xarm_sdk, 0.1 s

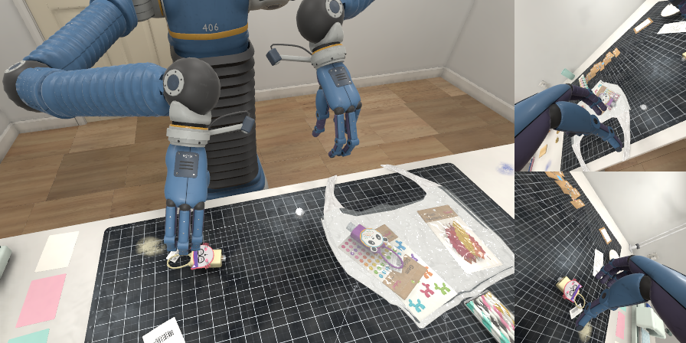R 914 -135 868, -8 -19 -98, 99 -16 -5, 80, tips 14 -6 142, 23 89 142, 6 88 142, -11 90 137. L 810 161 918, 0 0 -100, -99 -17 0, 60, tips 15 -3 143, 23 -78 142, 7 -79 142, -9 -32 70. Camera 1247 -87 1290, -70 16 -69, 23 97 -1
right.set_servo_cartesian([913.8, -135.0, 867.8, -177.3, 11.5, 81.0])
right.set_gripper_position(582)
right.move_thumb(14.4, -5.9, 141.9)
right.move_index(23.1, 88.9, 142.0)
right.move_middle(6.2, 88.5, 142.1)
right.move_ring(-10.6, 89.7, 137.3)
left.set_servo_cartesian([810.5, 161.2, 917.9, -179.8, 0.2, -80.1])
left.set_gripper_position(442)
left.move_thumb(15.1, -3.3, 143.4)
left.move_index(23.4, -78.4, 142.4)
left.move_middle(6.7, -79.1, 142.1)
left.move_ring(-8.8, -31.7, 70.3)

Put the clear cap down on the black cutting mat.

right.set_servo_cartesian([901.6, -148.7, 888.1, -177.1, 11.5, 81.0])
right.set_gripper_position(583)
right.move_thumb(14.5, -6.0, 141.9)
right.move_index(23.1, 89.1, 142.0)
right.move_middle(6.2, 88.7, 142.2)
right.move_ring(-10.5, 90.1, 137.2)
left.set_servo_cartesian([810.5, 161.3, 917.2, -179.8, 0.2, -80.1])
left.set_gripper_position(447)
left.move_thumb(15.0, -3.4, 143.4)
left.move_index(23.4, -78.3, 142.4)
left.move_middle(6.6, -79.2, 142.0)
left.move_ring(-8.8, -31.7, 70.4)
